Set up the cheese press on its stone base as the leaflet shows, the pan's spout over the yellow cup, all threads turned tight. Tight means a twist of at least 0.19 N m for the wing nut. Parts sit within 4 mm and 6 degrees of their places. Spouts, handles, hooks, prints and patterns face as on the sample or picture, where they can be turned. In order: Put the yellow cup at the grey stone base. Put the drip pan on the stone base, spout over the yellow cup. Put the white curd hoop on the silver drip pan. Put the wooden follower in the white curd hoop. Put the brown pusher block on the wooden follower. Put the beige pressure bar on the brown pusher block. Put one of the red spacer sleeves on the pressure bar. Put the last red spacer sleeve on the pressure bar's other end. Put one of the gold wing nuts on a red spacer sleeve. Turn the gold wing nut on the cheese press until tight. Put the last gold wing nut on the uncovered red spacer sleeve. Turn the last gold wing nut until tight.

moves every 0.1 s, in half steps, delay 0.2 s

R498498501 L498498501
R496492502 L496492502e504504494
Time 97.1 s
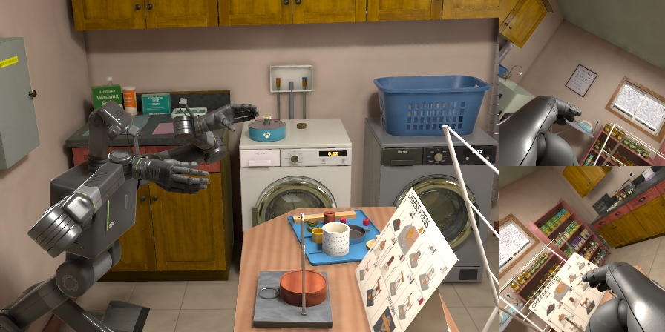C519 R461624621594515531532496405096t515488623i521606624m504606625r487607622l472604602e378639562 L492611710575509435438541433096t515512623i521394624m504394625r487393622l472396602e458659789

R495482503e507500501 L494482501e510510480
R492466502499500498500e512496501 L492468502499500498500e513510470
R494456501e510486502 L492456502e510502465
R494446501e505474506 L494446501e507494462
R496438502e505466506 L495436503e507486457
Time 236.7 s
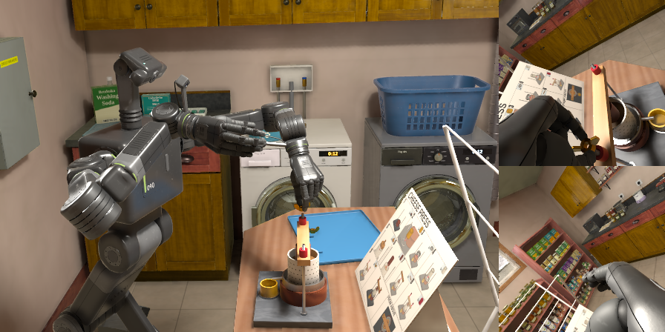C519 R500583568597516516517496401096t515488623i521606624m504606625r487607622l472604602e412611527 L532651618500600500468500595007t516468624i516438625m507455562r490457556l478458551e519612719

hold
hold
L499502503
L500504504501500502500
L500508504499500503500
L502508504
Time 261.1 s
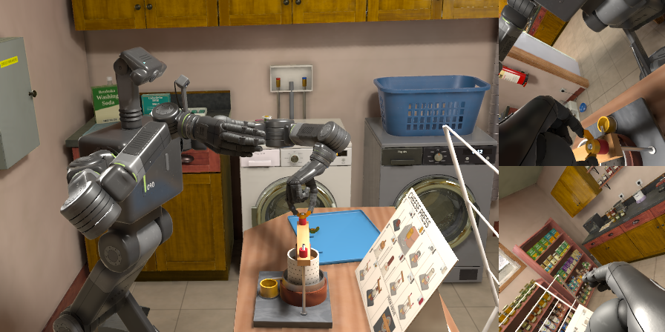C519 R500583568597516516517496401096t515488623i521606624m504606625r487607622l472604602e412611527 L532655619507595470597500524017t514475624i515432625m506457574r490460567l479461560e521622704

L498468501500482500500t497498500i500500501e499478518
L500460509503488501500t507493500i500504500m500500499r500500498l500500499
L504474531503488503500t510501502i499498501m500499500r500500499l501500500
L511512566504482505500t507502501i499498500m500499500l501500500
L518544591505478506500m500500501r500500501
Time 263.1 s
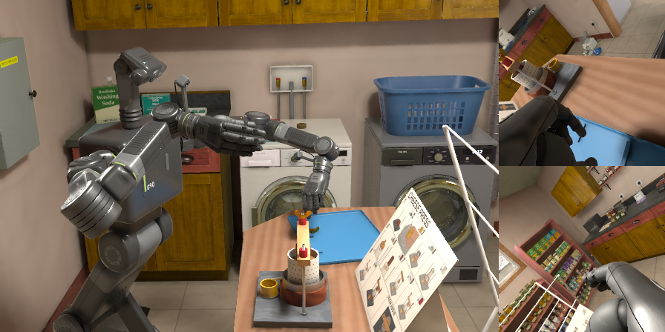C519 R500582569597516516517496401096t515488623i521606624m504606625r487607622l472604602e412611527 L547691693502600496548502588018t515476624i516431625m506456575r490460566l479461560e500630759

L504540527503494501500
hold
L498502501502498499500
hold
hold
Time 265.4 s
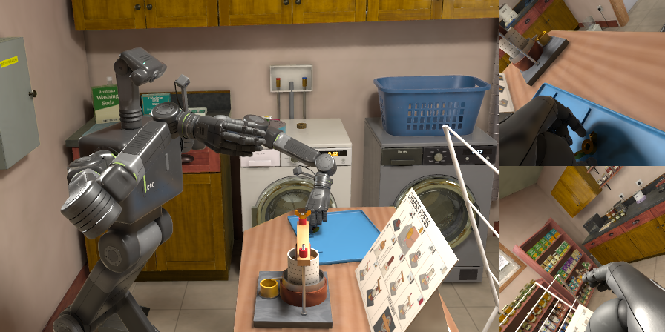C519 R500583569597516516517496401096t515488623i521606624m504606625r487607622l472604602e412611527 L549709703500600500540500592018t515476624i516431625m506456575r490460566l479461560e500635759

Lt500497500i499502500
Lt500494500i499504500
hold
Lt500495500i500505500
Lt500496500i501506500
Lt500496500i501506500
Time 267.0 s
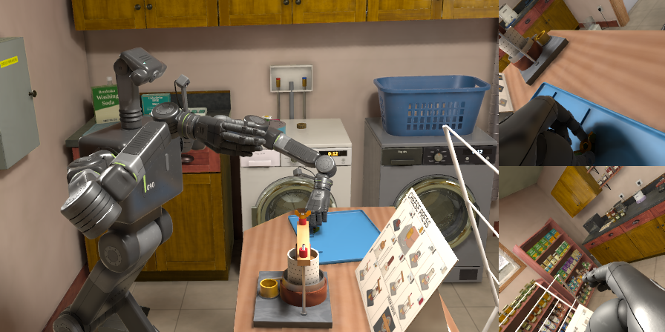C519 R500582569597516516517496401096t515488623i521606624m504606625r487607622l472604602e412611527 L549709703500600500540500592006t515468624i515438625m506456570r490460562l480461555e500635759

L498486496500498500500
L499462489500494500500m500500497r500499498l500499498
L506446466499488498500
L512448431499480498500
L516456402500476500500m500499498r499499499l500499499
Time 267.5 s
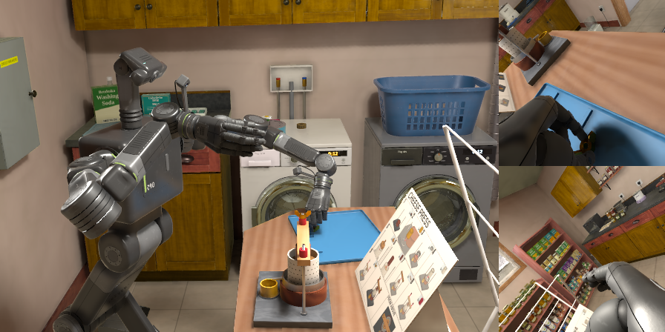C519 R500583569597516516517496401096t515488623i521606624m504606625r487607622l472604602e412611527 L549705701500600500538500593006t515467624i515438625m506456566r491460558l479460552e499633760

L519458390500472500500e534494460
L519458390500472500500e533488458
L519456388500472500500m500500499r500499499l500499499
L518458390500472500500
L519456392499472498500
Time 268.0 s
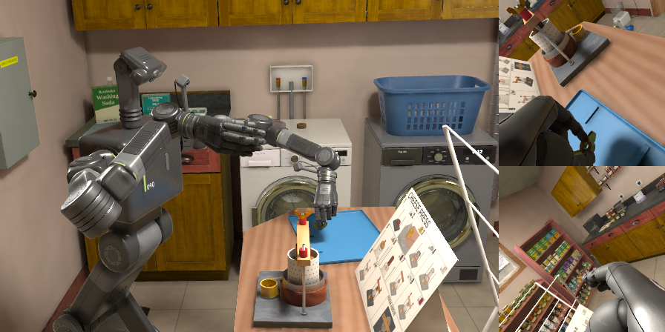C519 R500582569598516516517496401096t515488623i521606624m504606625r487607622l472604602e412611527 L554694677500600500517500599006t515467624i515438625m507455564r490459557l478459551e507631750

L519456392499472498500
L518456390499472498500e535480433
L516456391498472501500e534476427
L512454393498472501500e531474424
L506454394500472500500e525472425
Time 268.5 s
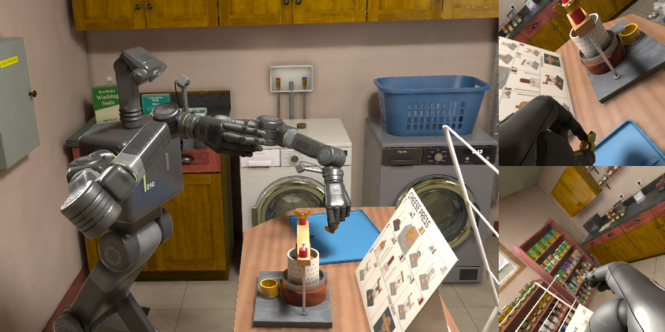C519 R500583569597516516517496401096t515488623i521606624m504606625r487607622l472604602e412611527 L559684650500600500493500600006t515467624i515438625m507455563r490458556l478458551e516628734

L499452393499470498500e520466425
L489450395499470498500
L483446396499470498500
L473446398500470500500
L465446401500468500500
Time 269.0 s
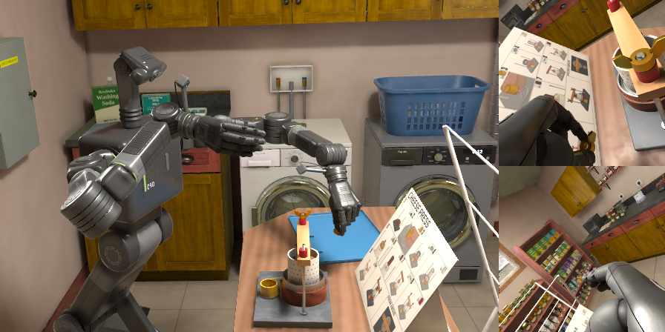C519 R500582568598515516517496401096t515488623i521606624m504606625r487607622l472604602e412611527 L559673622500600500468500595006t515467624i515438625m507455563r490458556l478458551e521619715

Re500502500 L456444406500470500500e497452418
L449442409500470500500e490446416
L443442414500470500500
L437442417497472499500
L436446419497472499500
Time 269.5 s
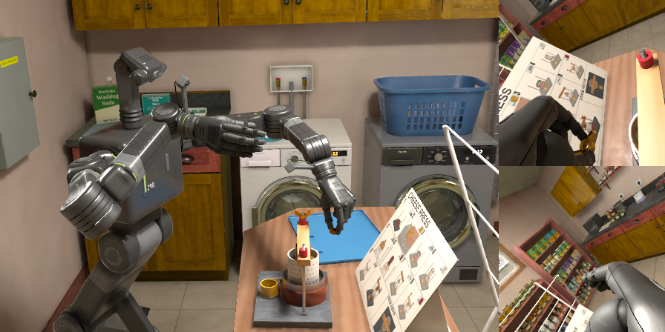C519 R500583568597516516517497401096t515488623i521606624m504606625r487607622l472604602e412611527 L549660598500600500445500583006t515467624i515438625m507455563r490458556l478458551e519608694

L434444420500472500500
L435452422500472500500e458458405
L435464422500472500500
L446492437500474500500
L468524464500480500500
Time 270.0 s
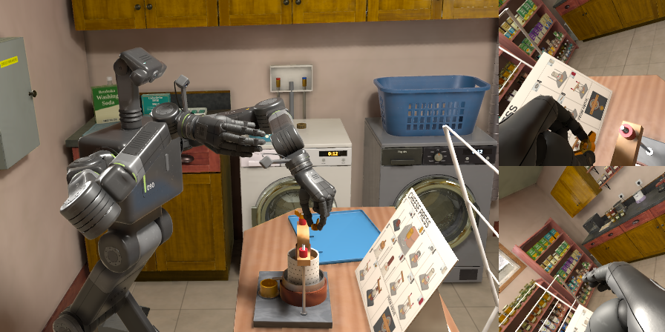C519 R500583568598515516517497401096t515488623i521606624m504606625r487607622l472604602e412611527 L533647577500600500426500568006t515467624i515438625m507455563r490458556l478458551e510598672

L489536490
L499522503497496499500
hold
hold
hold
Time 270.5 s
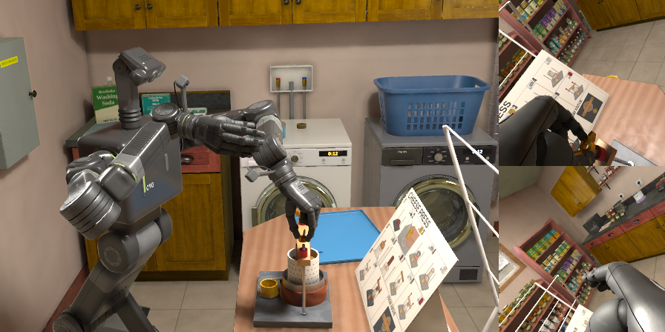C519 R500583568597516516517496401096t515488623i521606624m504606625r487607622l472604602e413611527 L528651570500600499419501558006t515467624i515438625m507455563r490458556l478458551e507600665

hold
hold
L500498504
L501498506501500502500
L501498506
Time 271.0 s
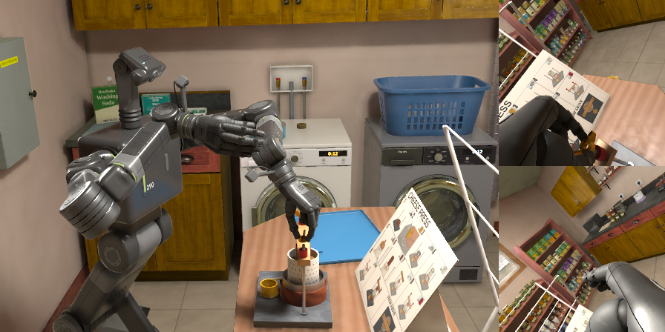C519 R500583568598515516517497401096t515488623i521606624m504606625r487607622l472604602e412611527 L528651570501600499419501558006t515467624i515438625m507455563r490458556l478458551e507600665

L500498504500500500500
hold
hold
hold
L500500504
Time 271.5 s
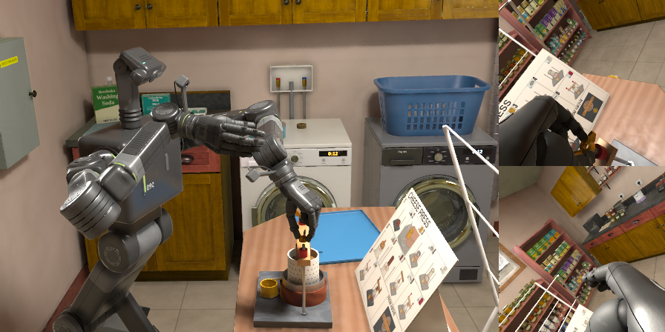C519 R500583568598515516517496401096t515488623i521606624m504606625r487607622l472604602e412611527 L528652570500600499419500558006t515467624i515438625m507455563r490458556l478458551e508600665

L500504504
L500508504
L500508504
L500508504
L499508503
L499508503
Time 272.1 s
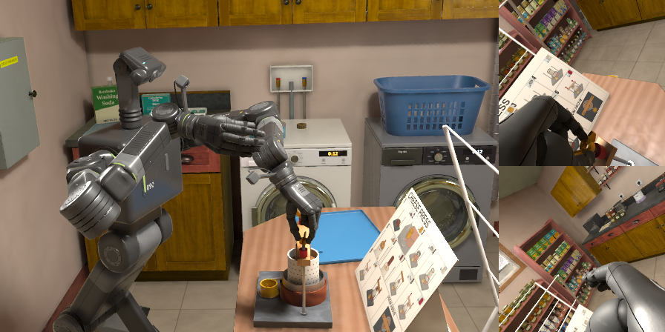C519 R500583568597515516517496401096t515488623i521606624m504606625r487607622l472604602e412611527 L528653571500600499419500558006t515467624i515438625m507455563r490458556l478458551e508601666

L499508503
L499508503
L499506503
L497504503
hold
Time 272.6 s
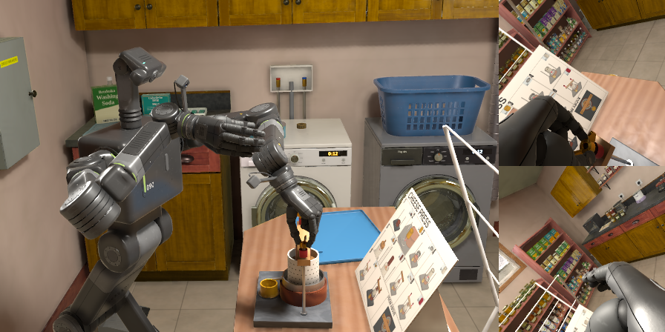C519 R500583568597515516517496401096t515488623i521606624m504606625r487607622l472604602e412611527 L528656571500600500419500558006t515467624i515438625m507455563r490458556l478458551e508603665

L499500503
L499498503
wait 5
Lt500493498i501507498
Lt501500500i500501500
Lt500501500i500499500
Lt500502500i500498500
Lt500502500i500498500
Lt500503500i500497500
Lt500508500i500492500m500501504r500500503l500501503
Lt500513500i500487500r500501504
Lt500513500i500488500m500500506r500503505l501502506
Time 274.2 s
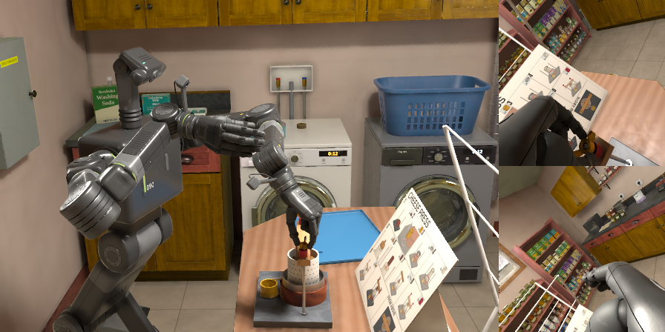C519 R500583568597515516517497401096t515488623i521606624m504606625r487607622l472604602e412611527 L528656571500600499419500558012t515471624i515434625m507455563r490458556l478458551e508603665

Lm500500506r500501506l500501503
Lm500500506
Lm500500505r500499503l500500502
Lr500500502
hold
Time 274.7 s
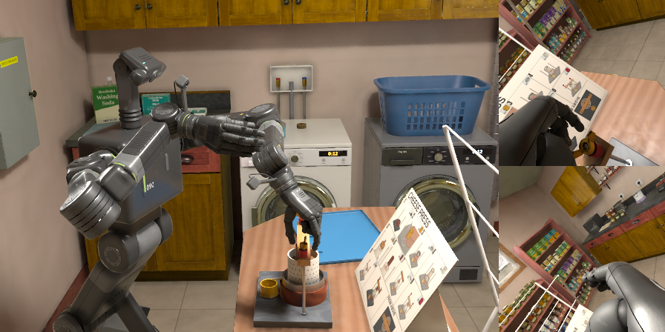C519 R500583568598515516517496401096t515488623i521606624m504606625r487607622l472604602e412611527 L528656571500600499419500558032t515485624i515421626m507456572r490460564l478460556e508603666

L499488503l500500502
L499474503r500500501
L494464507
L487468515498500501500l501500501
L477478526497500503500
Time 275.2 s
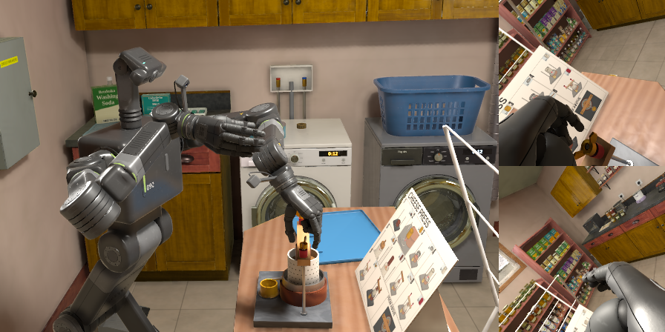C519 R500583568597515516517496401096t515488623i521606624m504606625r487607622l472604602e412611527 L528653571500600499419501558032t515486624i515421626m507456574r490460566l478460559e508601666

L468488537494500505500
L466496540494500505500
L467504539494500505500
L474512530
L485522516499500503500e506504513
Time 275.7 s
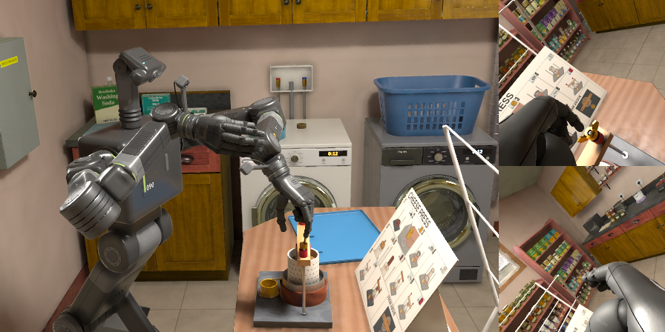C519 R500583568597515516517496401096t515488623i521606624m504606625r487607622l472604602e412611527 L522650577497600495419501558032t515486624i515421626m507456574r490460566l479461560e512599675

L498520505
L511510504
L518502505
L522498505
L522498501
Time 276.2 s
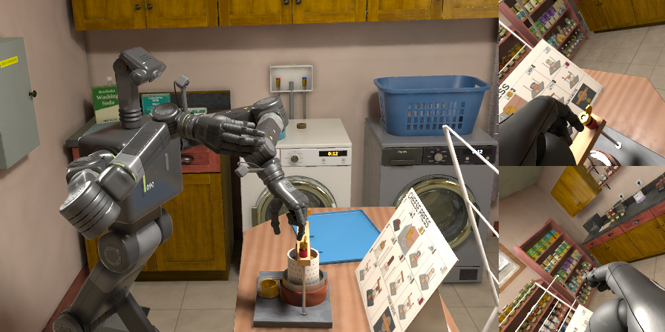C519 R500583568598515516517497401096t515488623i521606624m504606625r487607622l472604602e412611527 L520654580496600495419500558032t515486624i515421626m507456574r490460566l479461560e513600677

L522498494i499498500
L517498490i499497500
L513498485
L508498483i499496500
L502498481i500496500
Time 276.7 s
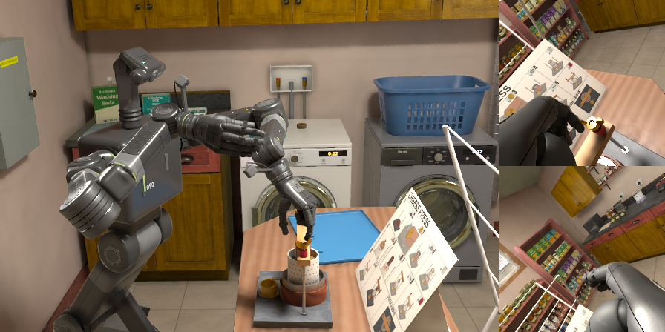C519 R500583568597515516517496401096t515488623i521606624m504606625r487607622l472604602e412611527 L526654578496600495419500558032t515486624i515423625m507456574r490460566l479461560e513602675

L498498481
L493498481
L490498483
L487498486
L482498489500498500500
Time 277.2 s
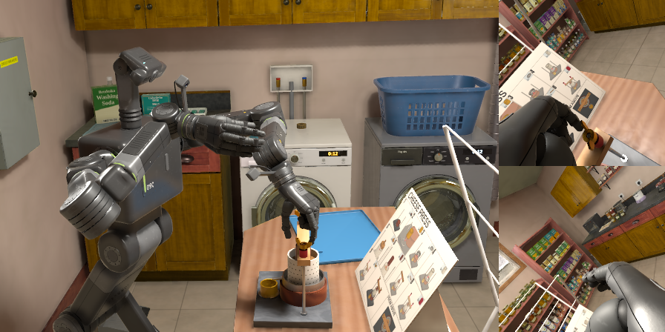C519 R500583568597516516517496401096t515488623i521606624m504606625r487607622l472604602e412611527 L526654573496600495419500558033t515486624i514419625m507456574r490460566l479461560e511603670

L479496492
L477496498i501501500
L477498502i501502500e496490502
L479498507i501503500
L478498510i501504500
